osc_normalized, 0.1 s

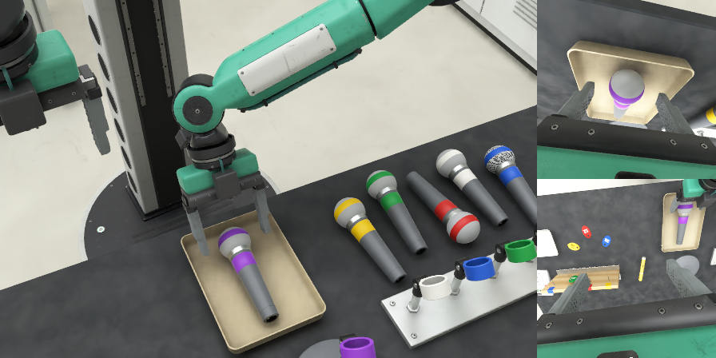R 550 -301 361, 0 0 -100, 0 100 0, 110. L 504 -82 47, 48 -3 -88, 9 100 1, 88. Camera 1011 -310 784, -58 33 -74, 49 87 0

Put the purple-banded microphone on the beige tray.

[0.000, 0.000, 0.000, 0.000, 0.000, 0.000, -1.00, -0.025, 0.004, 0.106, -0.005, 0.002, -0.001, -0.93]
